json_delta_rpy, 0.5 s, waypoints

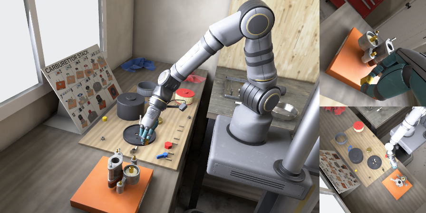R 393 179 939, 9 4 -99, 25 97 6, 4, tips 13 29 104, 13 53 105, 5 38 53. Base. Camera 209 779 1430, 21 -84 -49, -95 -29 9

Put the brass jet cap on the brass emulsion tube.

{"arm": {"position": {"x": 0.6, "y": 32.0, "z": 13.7}, "rotation": {"roll": 0.0, "pitch": 0.8, "yaw": -29.6}, "grip": 0.00, "thumb": {"thumb_x": 0.1, "thumb_y": 8.3, "thumb_z": -3.1}, "index": {"index_x": 1.2, "index_y": -8.2, "index_z": -2.4}, "middle": {"middle_x": 0.0, "middle_y": 0.0, "middle_z": -0.1}}, "base": {"forward": 0.1, "left": 0.1, "turn_left": 0.0}}
